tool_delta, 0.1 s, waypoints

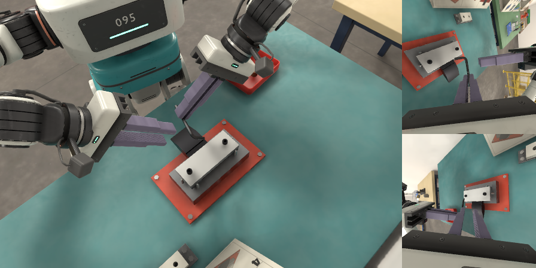R -106 491 284, 63 71 30, -64 70 -31, 26. L -69 503 346, -64 71 -31, -64 -71 -30, 6. Base. Camera 655, -6 87 50, 100 6 0

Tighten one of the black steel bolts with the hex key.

R501500501500500500500 L500506519500502498494 B500500500
